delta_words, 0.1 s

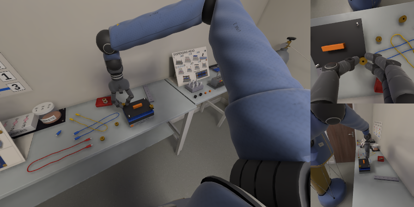R -200 473 535, 0 100 0, -95 0 -30, 13, tips 0 -19 176, 15 16 177, -15 18 178. Base. Camera 592, 0 66 75, 100 0 0

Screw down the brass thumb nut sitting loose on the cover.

R right 0 cw 23 close 13t500509496i500495498m500493498
